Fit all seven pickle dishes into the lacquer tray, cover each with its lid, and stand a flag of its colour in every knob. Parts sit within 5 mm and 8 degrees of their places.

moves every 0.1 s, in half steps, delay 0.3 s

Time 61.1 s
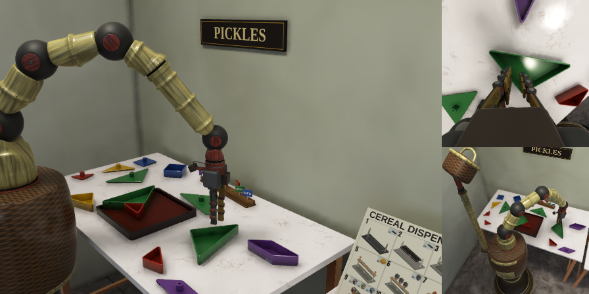C518 R496664572499600501462500407020e422519568

R582498428498530499500
R579498433499528496500
R572498437499528496500
R558496447499528498500
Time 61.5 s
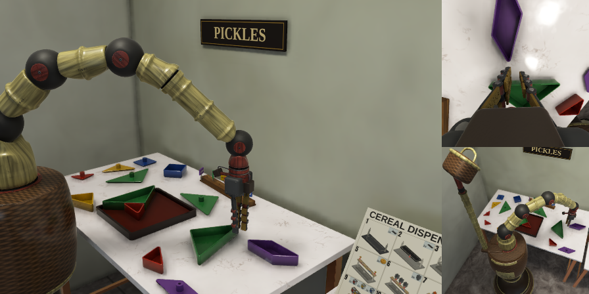C518 R517664555498600500441499419020e433533558

R545498459499526498500
R530506473499520498500
R517514485499512498500
R505514495499506498500
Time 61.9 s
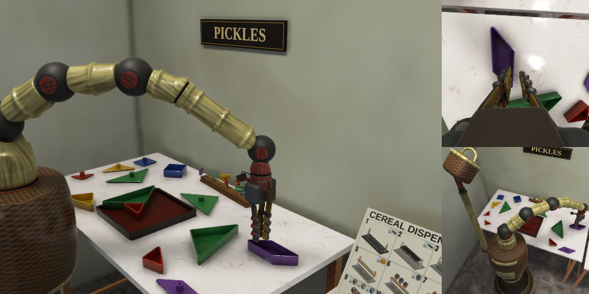C518 R529664544499600501428499431020e437543552

R499508498
hold
hold
hold
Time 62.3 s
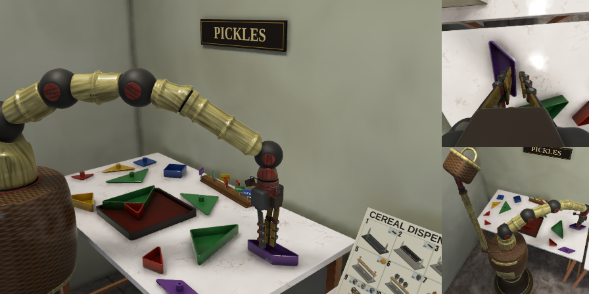C518 R533668541499600500422500437020e440550550

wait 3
R494496502
R492494502
hold
hold
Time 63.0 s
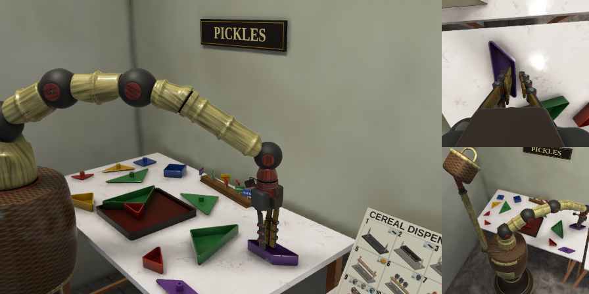C518 R533668541500600500422500437020e440550550

hold
R496506501
R497516503
R497528503
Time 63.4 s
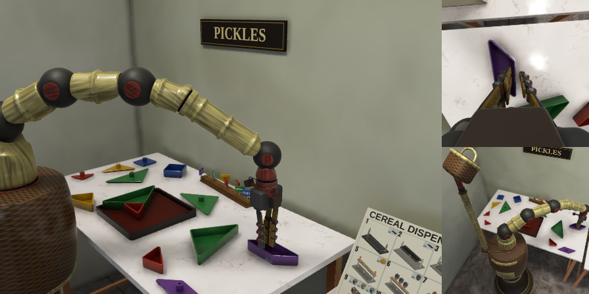C518 R532668541500600500422500437020e440549550

R496528501500500500492
R496524501
R498514501
R498510499
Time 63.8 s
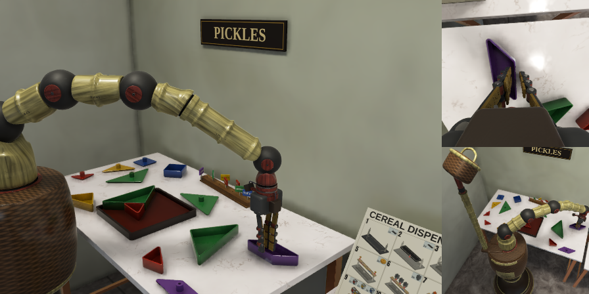C518 R532674542499600500422500437020e441553551

R498506499
R496504499
hold
R496496501499500498488
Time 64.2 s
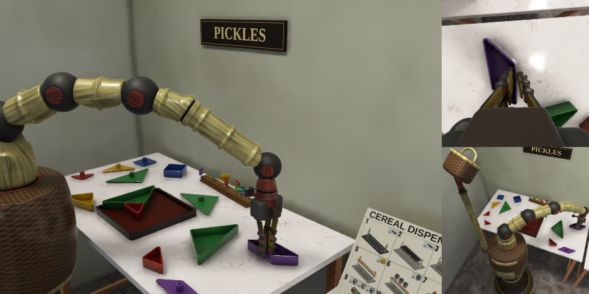C518 R532677542499600500422500437012e441556551

hold
hold
hold
hold
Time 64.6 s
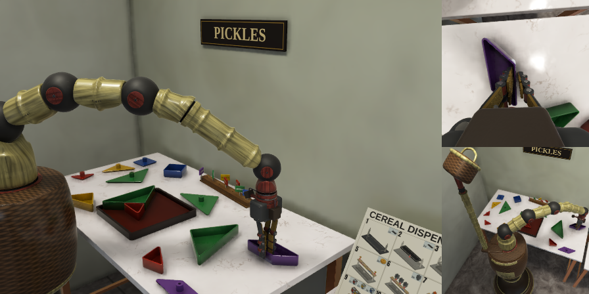C518 R532677542500600500422500437012e441556551

hold
hold
hold
hold
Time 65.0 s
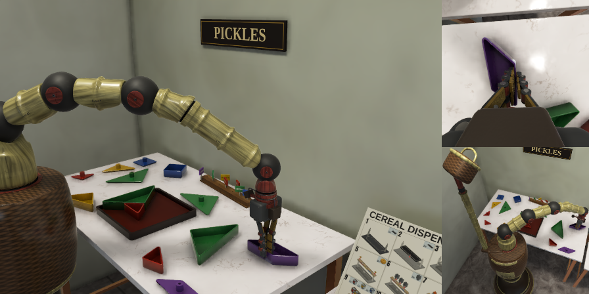C518 R532677542500600500422500437004e441556551

hold
R490488503
R479476508
R459452517
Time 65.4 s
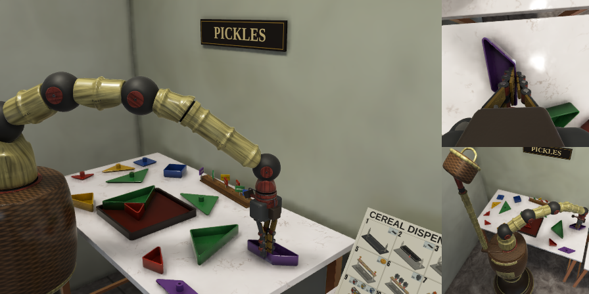C518 R532677542500600500422500437003e441556551

R437432527
R419424536
R408432542
R402452545
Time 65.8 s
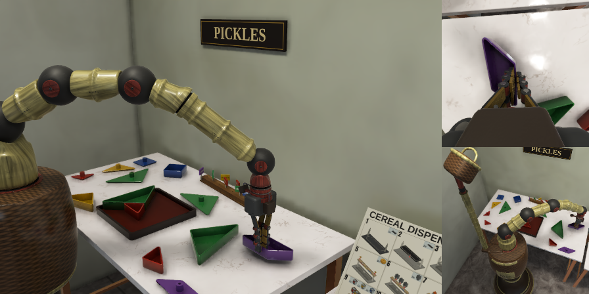C518 R525670546501600500422500437003e436542553

R397470549
R393484550
R394490551
R391494550502500501500
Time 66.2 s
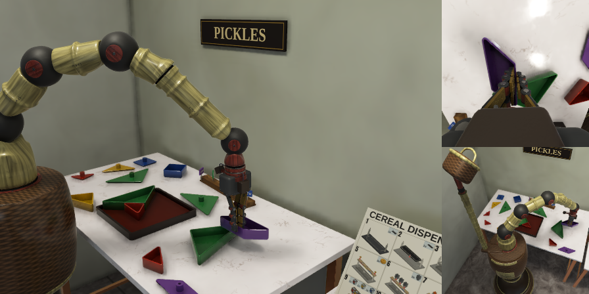C518 R505660555501600500422501437003e425522558

R391496550
R391494550
R393494550
R393494550
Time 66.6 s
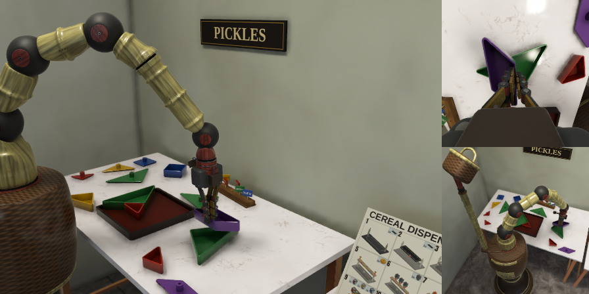C518 R485660565501600500422501437003e417513562

R393496550
R391494550
R391494550
R391494550
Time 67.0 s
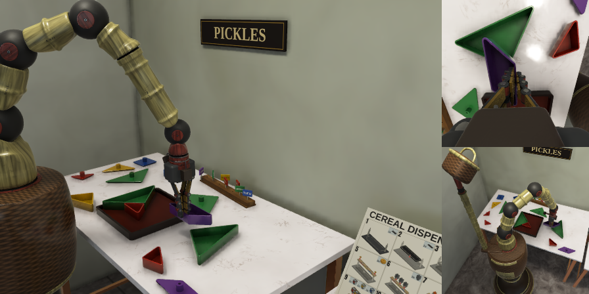C518 R463659576501600500423501437003e406504568

R394496551
R394496551
R394496551
R393494550
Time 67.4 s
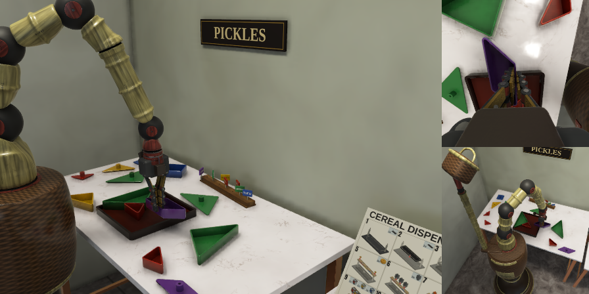C518 R438659588501600500423501437003e392497576

R393494550
R397496549502500501500
R405496546
R419496538
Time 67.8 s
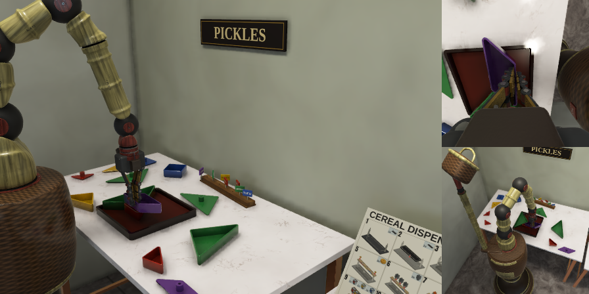C518 R416659599501600500422501437003e381493583

R436498530
R458506522
R475514513
R489514505
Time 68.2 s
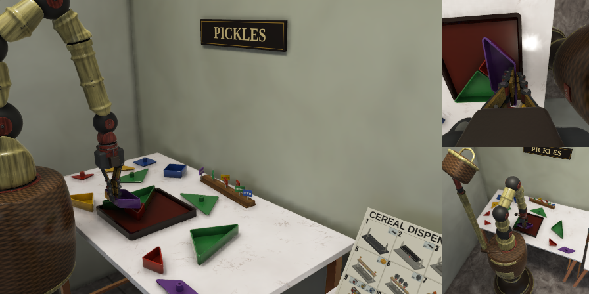C518 R400659607501600500423501437003e374491587

R496510501
hold
hold
R499496498
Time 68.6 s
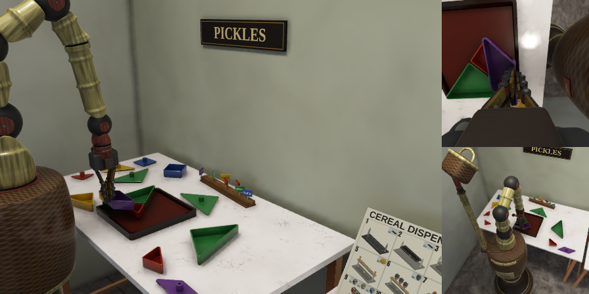C518 R396662610501600501423501437003e373493591

hold
hold
hold
R501496498
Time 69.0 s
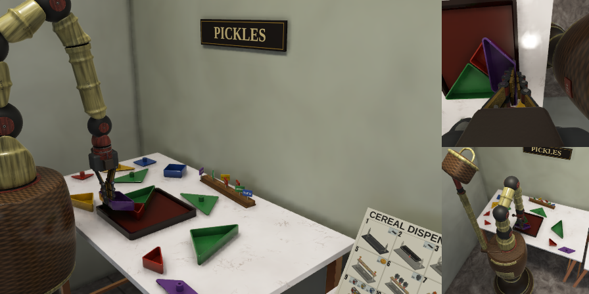C518 R395663609501600501423501437003e373493591

R501498498
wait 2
R499496498
hold
R499498496
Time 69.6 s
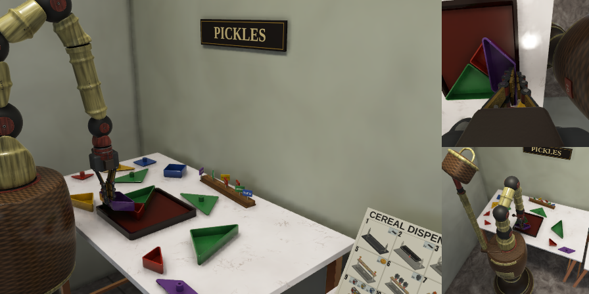C518 R396663609500600501422501437003e374493592

R499502496
R499506496
R499508496
R499508498
R500508500
R500508500
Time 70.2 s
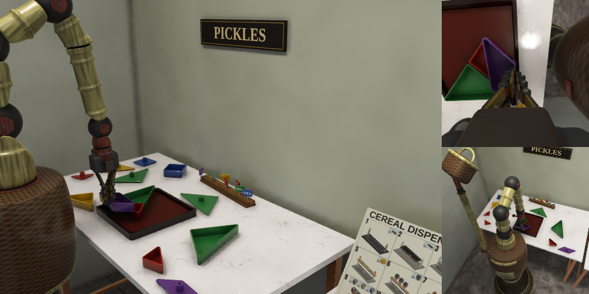C518 R396664609500600501422501437003e374494592

R499508498
R499508498
R500508500
R501508502
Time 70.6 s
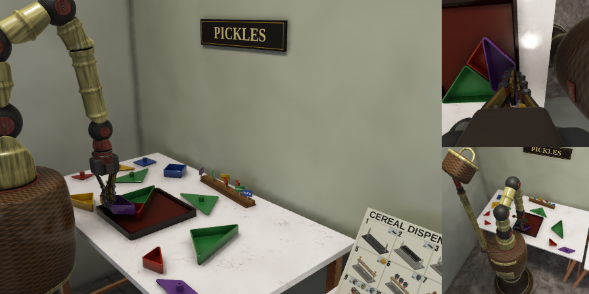C518 R396667609500600501422501437003e376496593

R501506502
R501506502
R500508500
R499508498
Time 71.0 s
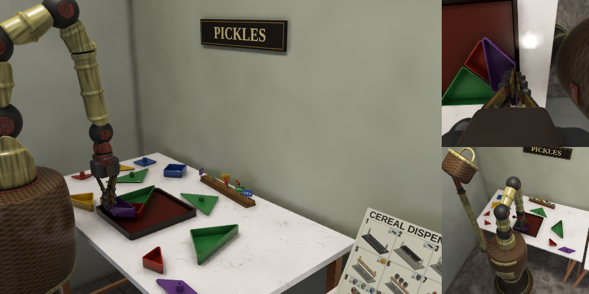C518 R396669609500600501423501437003e378498595

R499508498
R499508498
R499508498
R499506498
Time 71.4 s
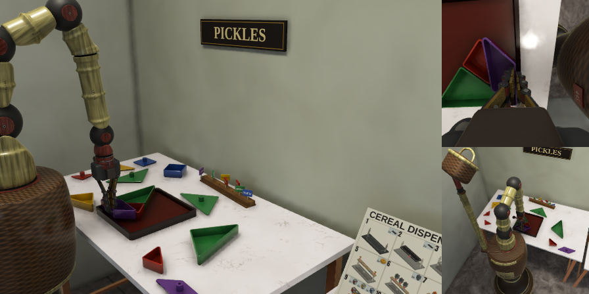C518 R396672610500600501423501437003e380501597

R498504499
R498504499500500500510
hold
hold
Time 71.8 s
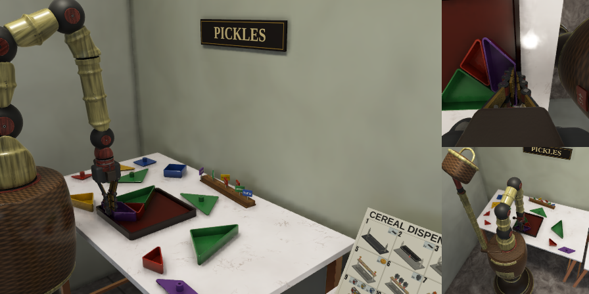C518 R396674610500600501422501437003e381502597

hold
hold
hold
hold
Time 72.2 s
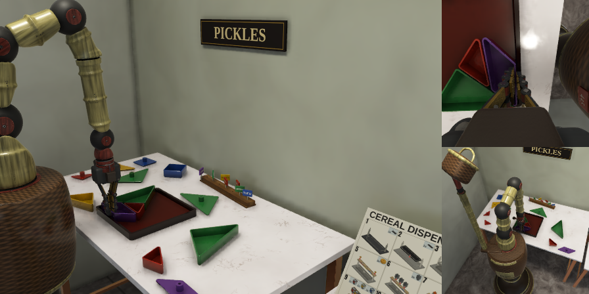C518 R396675610500600501422501437003e382503598

hold
hold
hold
R499490498
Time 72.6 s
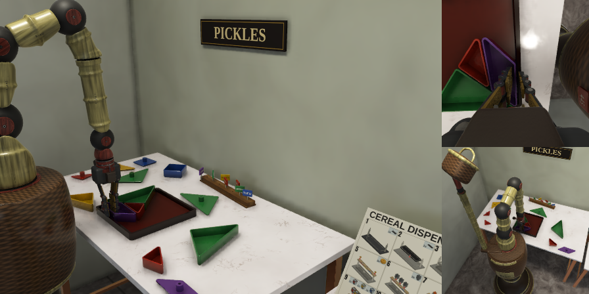C518 R396675610500600501422501437016e382503598

R499478498502500499504
R499460498
R498448501
R504452515500496500500
R513468532498494501500
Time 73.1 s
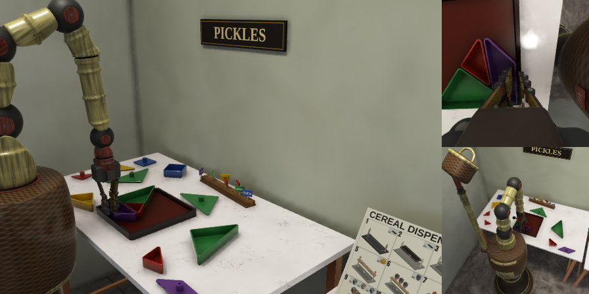C518 R396672610501600501422501437016e380501597

R526484557498490501500
R535494582500488500500
R541498597500484500500
R542498601500482500500
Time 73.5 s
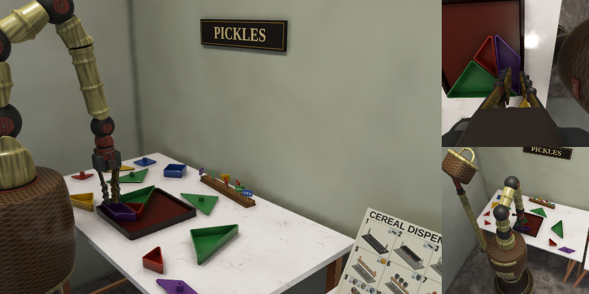C518 R399664616501600501425501434020e375495596

R542496603502482499500
R540496601502482499500
R542496601502480499500
R542496603502480499500
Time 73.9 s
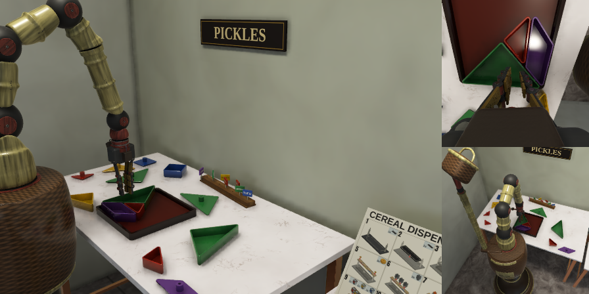C518 R408664638501600500434501425020e378499606

R542496603502482499500
R542496603502482499500
R542496601502482499500
R544496602502482499500
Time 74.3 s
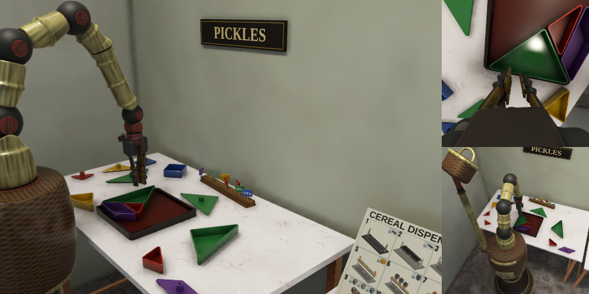C518 R416663657501600500444500417020e380504614

R544498600502482499500
R542498603502480499500
R542496601502480499500
R542496601502482499500
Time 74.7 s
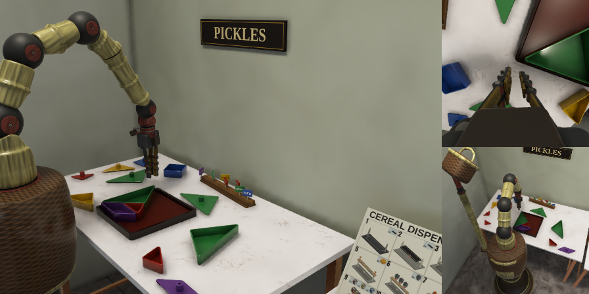C518 R426663679500600500455500411020e384512625

R540496595502482499500
R536496588502484499500
R531496570502486499500
R525500553502488499500
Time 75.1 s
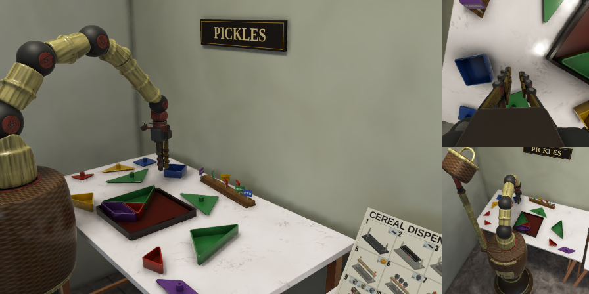C518 R435663701500600499468500405020e388524635

R516508535
R510514520502496499500
R504514507
R502508499
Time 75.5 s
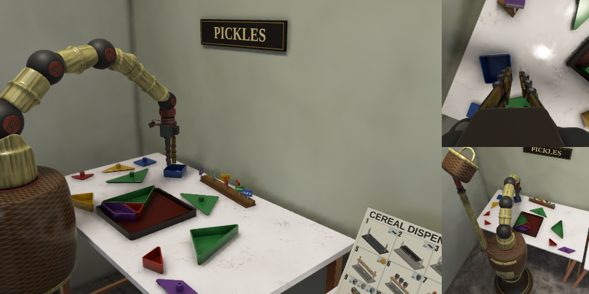C518 R441664716500600499477499403020e391535643

R499502498
hold
hold
hold
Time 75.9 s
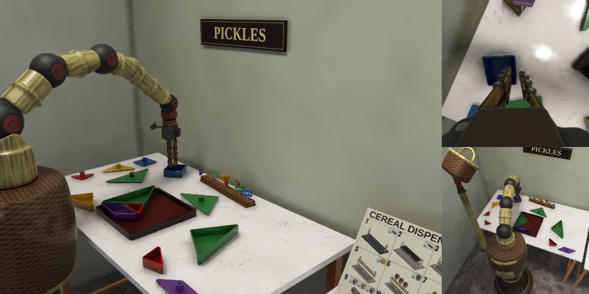C518 R442667718500600500479500402020e392540645

hold
hold
R501494496
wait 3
R501506496
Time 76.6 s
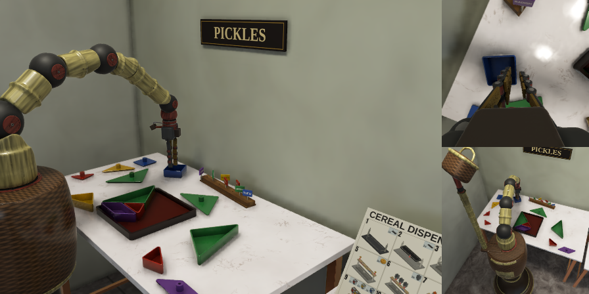C518 R442667718500600500478500402020e392540645

R503518495
R502530493
R501534496502500499492
R499530496
R499518498
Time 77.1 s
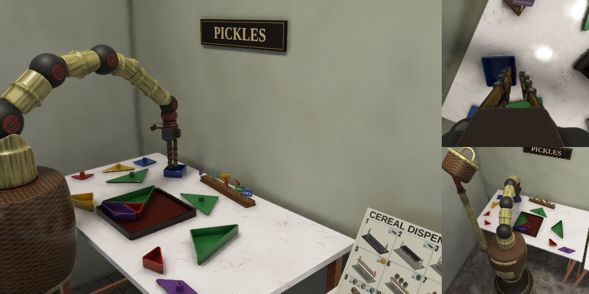C518 R442669717500600500478500402020e392541645

R499512496
R499510496
R501506496
R501500498
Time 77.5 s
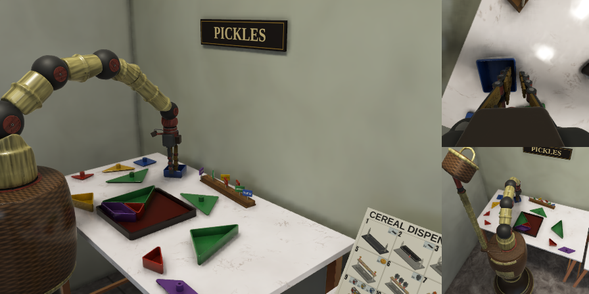C518 R443675717500600501478501402020e393545646

hold
R499496498500500500488
hold
hold
